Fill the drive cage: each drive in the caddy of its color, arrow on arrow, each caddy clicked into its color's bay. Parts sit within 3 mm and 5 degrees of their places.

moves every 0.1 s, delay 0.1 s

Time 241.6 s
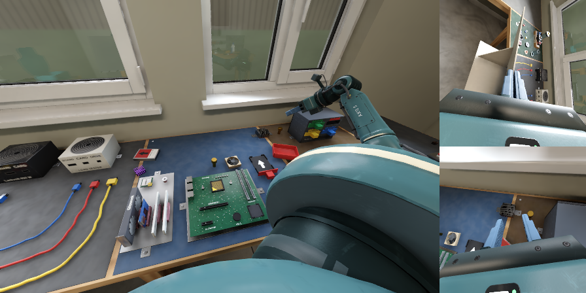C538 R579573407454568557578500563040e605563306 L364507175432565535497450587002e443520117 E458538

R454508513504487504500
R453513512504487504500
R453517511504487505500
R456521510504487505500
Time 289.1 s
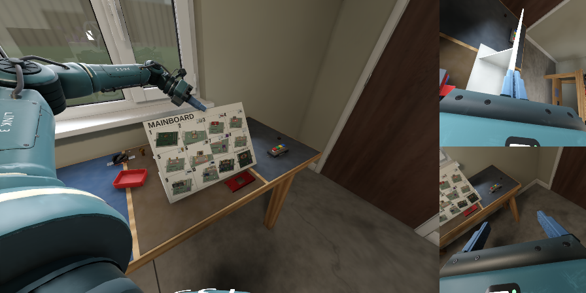C534 R629534271497555584600500504100e613523154 L488551389578563505545451426004e415515318 E528534

L501499500500501501538
L500498499500501501500
hold
hold
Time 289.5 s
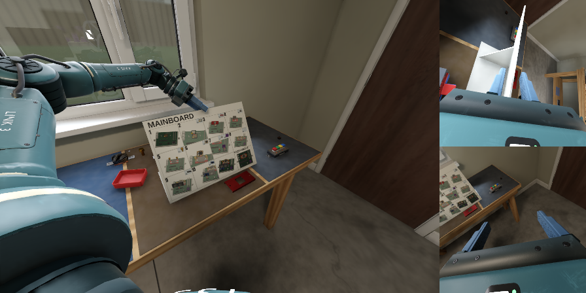C534 R629534271497555584600500504100e613523154 L488552388576565504545451425040e416514318 E528534

hold
hold
L500499501
L498496502
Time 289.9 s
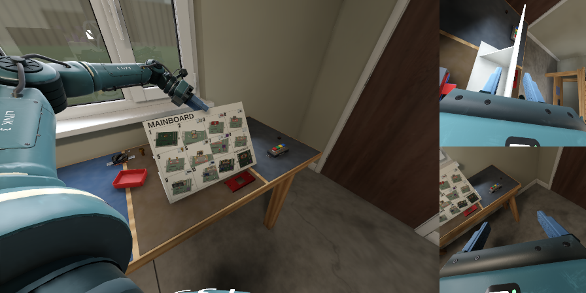C534 R629534271497555584600500504100e613523154 L488551388576565504545451425046e416514318 E528534

L496492503
L492485505
L488479506500500500534
L484476506
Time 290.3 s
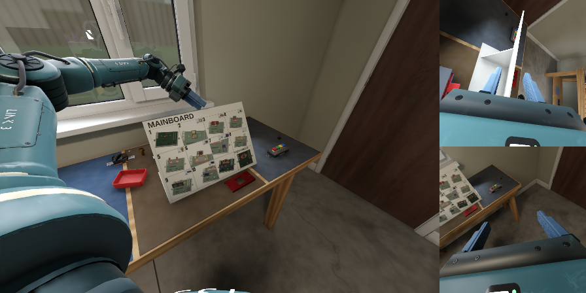C534 R629534271497555584600500504100e613523154 L485545391576565504545451425047e417512318 E528534

L480474505
L477474503
L476476502
L481482501
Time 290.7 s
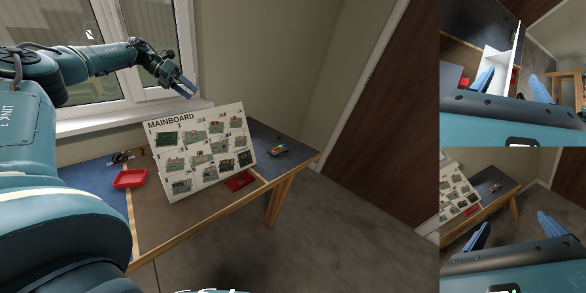C534 R629534271497555584600500504100e613523154 L475534392576565504545451426080e418510317 E528534

L488489500
L494495500
hold
hold
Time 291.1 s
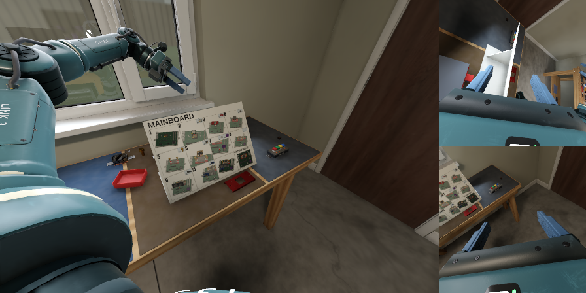C534 R629534271497555584600500504100e613523154 L472531392576565504545451426080e419510317 E528534

hold
hold
hold
L500501501
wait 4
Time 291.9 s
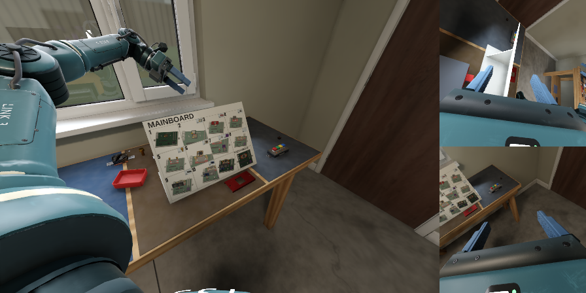C534 R629534271497555584600500504100e613523154 L472531392576565504545451426080e419510317 E528534

hold
hold
hold
hold
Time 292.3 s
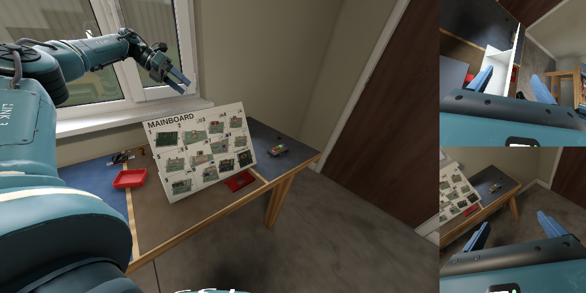C534 R629534271497555584600500504100e613523154 L472531392576565504545451426080e419510317 E528534

hold
